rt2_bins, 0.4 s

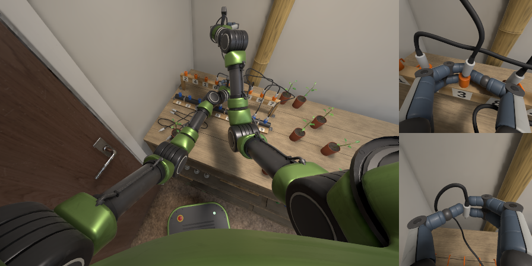R 855 -236 1254, 88 -43 -21, -42 -90 11, 5, tips 0 -11 128, 12 11 130, -12 12 130. L 767 -266 1001, 90 -32 -28, -34 -94 -1, 6, tips 0 13 129, 12 -5 132, -12 -15 132. Base. Camera 101 -9 1608, 50 -7 -86, -13 -99 0

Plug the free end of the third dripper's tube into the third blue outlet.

0 128 128 128 128 128 128 255 128 128 128 128 128 128 128 128 128 130 129 133 105 144 127 255 128 126 126 128 129 126 128 129 127 128 128 128
